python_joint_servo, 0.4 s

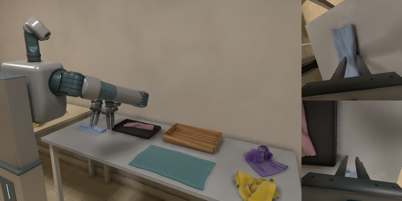R joints 69 24 -89 101 -111 86 -7, 555 -59 875, 0 0 -100, -100 8 0, 30. L joints 75 19 -105 58 -75 88 -53, 603 168 825, -47 0 -88, 88 -1 -47, 40. Torso joints 798. Base. Camera -642 -1046 1532, 85 45 -28, 47 -88 1
right.servo_j([1.205, 0.411, -1.553, 1.761, -1.929, 1.508, -0.131])
right.gripper.move(0.030)
left.servo_j([1.304, 0.329, -1.824, 1.017, -1.302, 1.528, -0.929])
left.gripper.move(0.040)
torso.move(0.798)
base.move(0.000, 0.000, 0.000)

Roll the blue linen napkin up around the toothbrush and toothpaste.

right.servo_j([1.205, 0.411, -1.553, 1.762, -1.930, 1.508, -0.130])
left.servo_j([1.347, 0.376, -1.821, 1.135, -1.326, 1.499, -0.860])
